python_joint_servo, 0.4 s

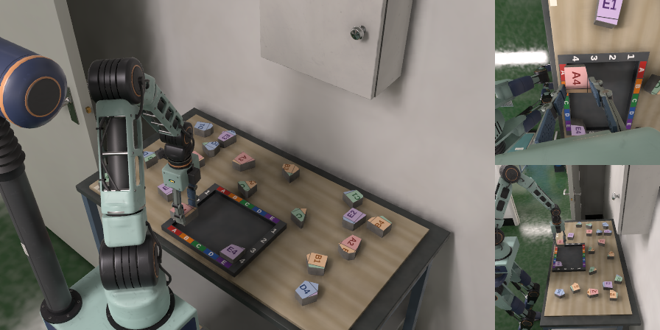R joints -44 30 -15 120 15 31 -85, 383 219 918, 1 1 -100, 98 22 1, 54. Torso joints 408. Base. Camera -397 -698 2094, 57 50 -65, 64 -77 -3
arm.servo_j([-0.772, 0.517, -0.262, 2.101, 0.268, 0.543, -1.480])
arm.gripper.move(0.054)
torso.move(0.408)
base.move(0.000, 0.000, 0.000)

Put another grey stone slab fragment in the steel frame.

arm.servo_j([-0.768, 0.522, -0.260, 2.098, 0.267, 0.545, -1.484])
arm.gripper.move(0.047)
